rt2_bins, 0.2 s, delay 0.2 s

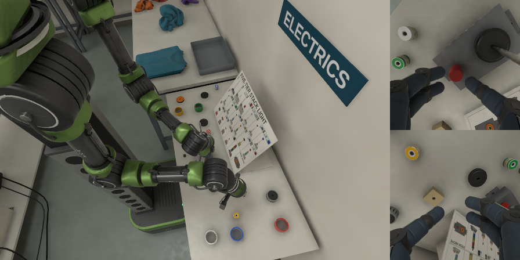R 411 -279 141, 2 26 -97, -79 59 14, 28, tips 0 -23 146, 12 22 147, -12 22 147. L 349 -105 83, -4 -6 -100, 70 71 -7, 26, tips 0 22 146, 12 -21 147, -12 -21 146. Base. Camera 301 -519 947, 3 56 -83, 98 -18 -9

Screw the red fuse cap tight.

0 122 142 123 128 129 131 199 128 128 128 128 128 128 128 128 128 98 138 125 121 122 108 144 128 128 128 128 128 128 128 128 128 128 128 128
